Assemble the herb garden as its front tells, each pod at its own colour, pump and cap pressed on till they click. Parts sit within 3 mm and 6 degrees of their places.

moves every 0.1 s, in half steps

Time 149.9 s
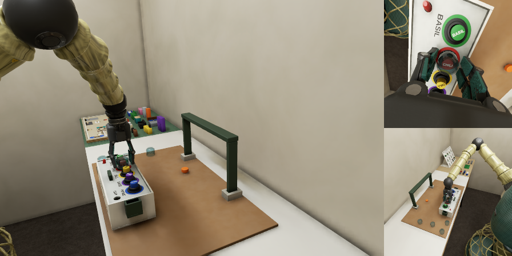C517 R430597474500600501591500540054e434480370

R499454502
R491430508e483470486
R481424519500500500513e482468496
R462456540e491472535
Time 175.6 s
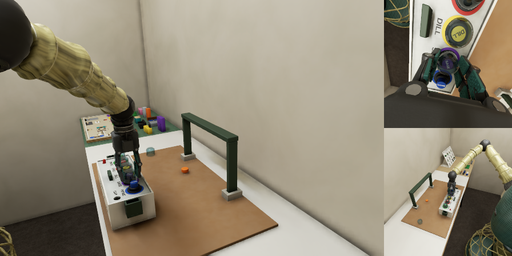C517 R442597446500600500592500540043e428488339

Re501508496
hold
hold
hold
hold
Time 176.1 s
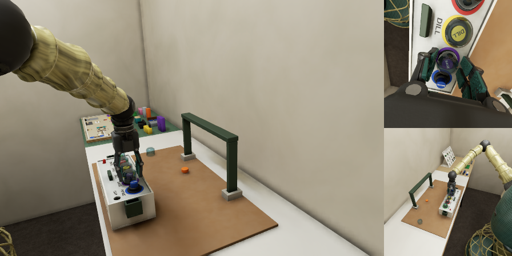C517 R442597446500600500592500540053e429489339

R497478501
R499452502
R499428510
R498424527500500500513e491470508
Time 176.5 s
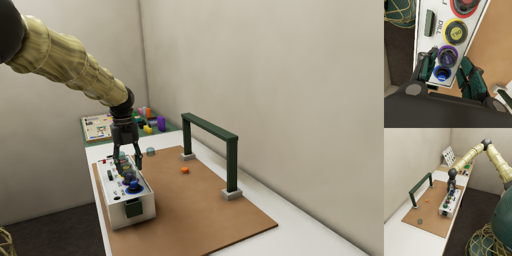C517 R442588447500600500592500540053e426485338

R499452561e509474549
R501486589e524478588
R502510604e530486609
R500514605e528492610
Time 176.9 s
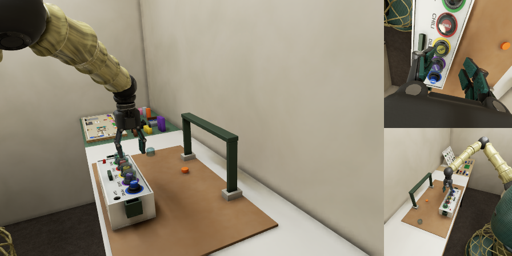C517 R443582464500600499592501540066e430480354

R498514602e524498609
R498516602e521502605
R500518605e517506604
R500518605e513508603
